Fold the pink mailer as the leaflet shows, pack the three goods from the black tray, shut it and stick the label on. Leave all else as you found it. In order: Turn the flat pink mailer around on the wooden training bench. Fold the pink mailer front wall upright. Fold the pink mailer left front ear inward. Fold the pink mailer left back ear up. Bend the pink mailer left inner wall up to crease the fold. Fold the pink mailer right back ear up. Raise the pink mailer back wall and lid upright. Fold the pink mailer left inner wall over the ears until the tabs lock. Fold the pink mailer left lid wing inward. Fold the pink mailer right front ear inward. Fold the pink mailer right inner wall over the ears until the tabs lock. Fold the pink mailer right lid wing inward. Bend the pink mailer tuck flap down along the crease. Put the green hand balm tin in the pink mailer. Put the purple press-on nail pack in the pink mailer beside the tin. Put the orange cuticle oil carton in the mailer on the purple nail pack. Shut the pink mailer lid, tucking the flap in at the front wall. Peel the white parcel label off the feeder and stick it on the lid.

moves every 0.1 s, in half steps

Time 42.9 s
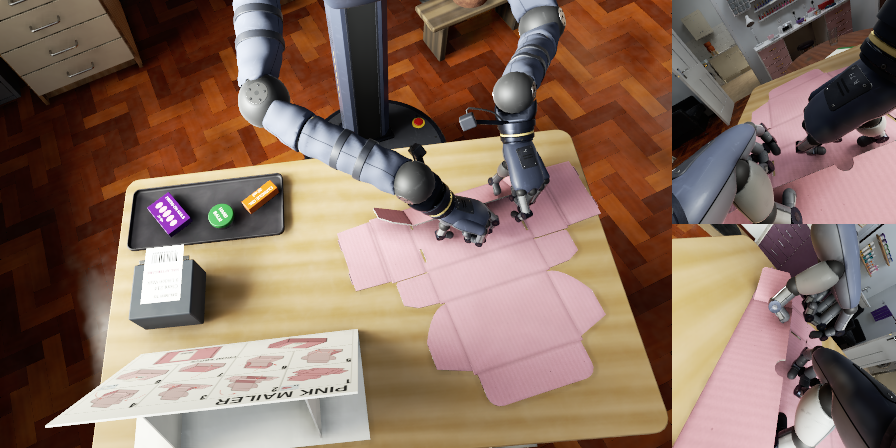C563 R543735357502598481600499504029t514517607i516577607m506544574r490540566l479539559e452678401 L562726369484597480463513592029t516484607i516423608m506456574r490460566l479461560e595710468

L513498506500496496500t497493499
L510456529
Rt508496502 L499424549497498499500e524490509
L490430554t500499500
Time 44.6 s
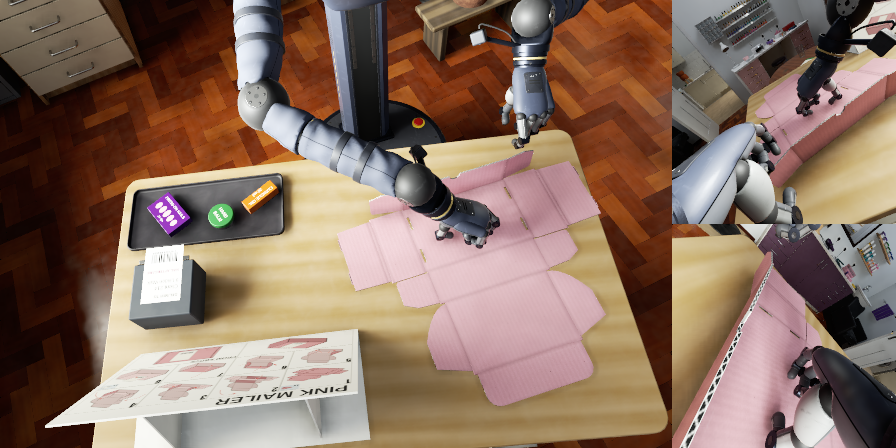C563 R543735357502598482600499504030t516516607i516578607m506544574r490540566l479539559e451677401 L568715405486598484491515598029t516483607i516423608m506456574r490460566l479461560e616706495

Rt502498502 L515556538502516499500
L510578513502506499500
L503592498502502499500
Rt501498502 L514574485503500501500
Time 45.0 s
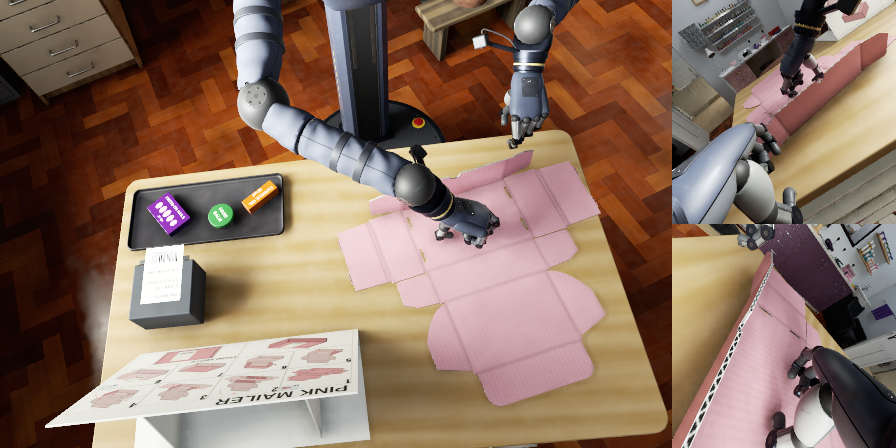C563 R543735357502598482600499504029t516516607i516578607m506544574r490540566l479539559e451677401 L570730411487598485499515599029t516483607i516423608m506456574r490460566l479461560e618706508

L538538471505500501500e511488496
L550512455505502501500
L546506443504504500500
Rt501497502 L528502437504504500500
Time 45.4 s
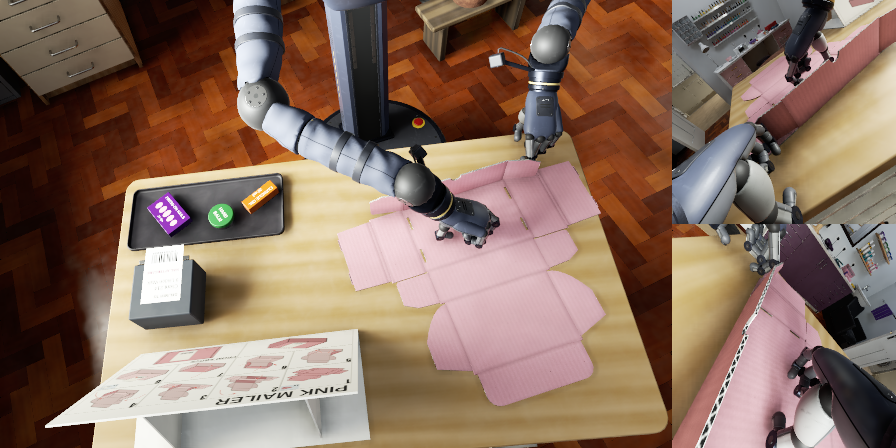C563 R543735357502598482600499504029t516516607i516578607m506544574r490540566l479539559e451677401 L578734404486598489501512599029t516483607i516423608m506456574r490460566l479461560e620704504

Rt500497502i499503503 L512496433504504500500
L494490434505500501500
Rt500498502 L481486439509494499500
L469484446512488500500t500499499i500501499
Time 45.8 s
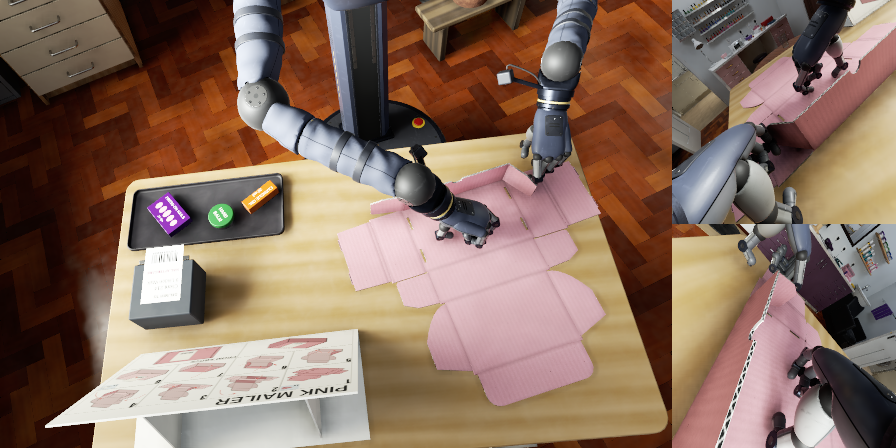C563 R543735357502598482600499503030t516516607i516577607m506544574r490540566l479539559e451677401 L577731391486599493500507600028t516483607i516423608m506456574r490460566l479461560e616705490

L459484454514482501500
L454490464512478500500t500497499
L452498473506474499500t500494499i500504499m500500498r500500499l500500499
Rt499498502 L458504483503478501500t500492499i501507499m500500497r500500497l501500497
